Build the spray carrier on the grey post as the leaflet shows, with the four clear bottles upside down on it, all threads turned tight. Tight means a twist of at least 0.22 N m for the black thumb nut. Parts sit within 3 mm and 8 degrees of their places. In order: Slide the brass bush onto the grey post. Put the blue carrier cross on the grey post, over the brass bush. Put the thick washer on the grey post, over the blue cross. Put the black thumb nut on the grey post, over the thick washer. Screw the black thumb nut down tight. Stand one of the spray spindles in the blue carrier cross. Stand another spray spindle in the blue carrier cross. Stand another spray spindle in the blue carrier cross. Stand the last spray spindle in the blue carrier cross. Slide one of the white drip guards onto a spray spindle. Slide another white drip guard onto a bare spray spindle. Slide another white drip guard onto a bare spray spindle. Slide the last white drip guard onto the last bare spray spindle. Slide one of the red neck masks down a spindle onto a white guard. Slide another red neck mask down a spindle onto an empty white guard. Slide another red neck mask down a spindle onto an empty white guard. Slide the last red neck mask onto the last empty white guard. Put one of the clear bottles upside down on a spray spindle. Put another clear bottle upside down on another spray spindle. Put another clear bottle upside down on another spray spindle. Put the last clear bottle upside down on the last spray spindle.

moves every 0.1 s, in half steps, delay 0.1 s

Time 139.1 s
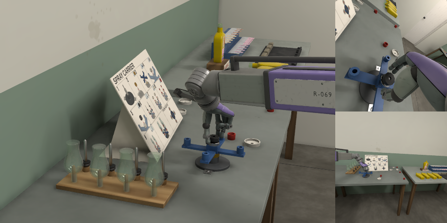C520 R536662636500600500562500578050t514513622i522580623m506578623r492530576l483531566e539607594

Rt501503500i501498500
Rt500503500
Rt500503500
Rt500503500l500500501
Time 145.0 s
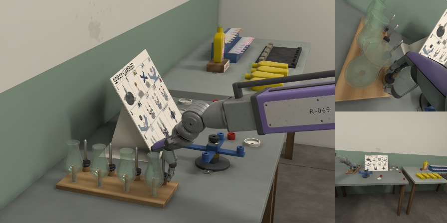C520 R496674594500600500432500574025t515526622i524566623m506567623r492531579l482532571e538617563

Rt500501500i500494499
Rt500503500i500499500m500498500
Rt501508498i500498500m500496499r500500498l501500499
Rt501511497i499497499m500495498r500499496l501499496
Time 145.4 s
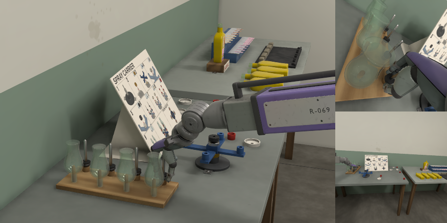C520 R496674594500600500432500574024t514526623i524564623m506567623r492531579l482532571e538617563

Rt501508498m500497499l502499496
Rt501509498i499494499m500495499r500499496l502499496
R503494500t501511497i499492499m500494499r500499496l502500496
R503484500m500494498r500499496l501499496
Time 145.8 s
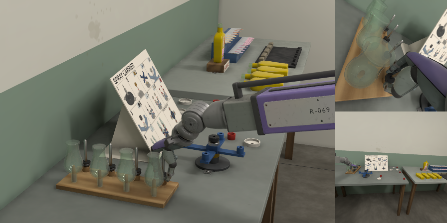C520 R496674594500600500432500574022t515529622i524564623m506566623r492530575l483531566e538617563

R502470501r500499496l501499496
R502454504i499494499r500499496l501499496
R509446519
R518446543t502514496i499494499r500499496
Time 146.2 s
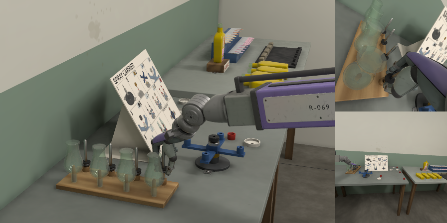C520 R497667595500600500432500574021t515528622i524563623m506565623r492529570l484530560e539611563

R529456568t502515495i499493498m500494498r500499496l500501499
R537468589t502517494i499492498m500493497r500499496l500501499
R541476600r500500496l500501499
R543482604t502516495l500501499
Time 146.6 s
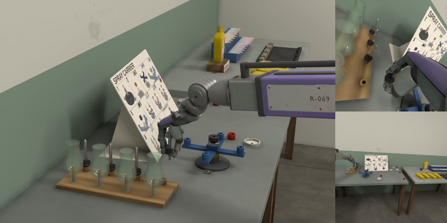C520 R503660610500600500432500574020t515529622i524563623m506565623r492528567l484530558e543605576

R545482605r500500497l500501499
R544482606
R539482598
R537484589i498491498r500501498
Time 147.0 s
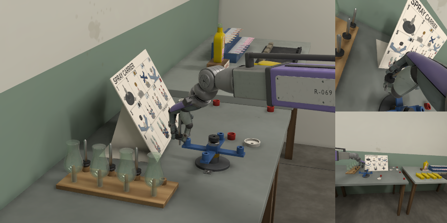C520 R509657628500600499432500573020t515529622i525563623m507565623r492528565l483531557e547603590

R533486574
R526488559
R518492540
hold
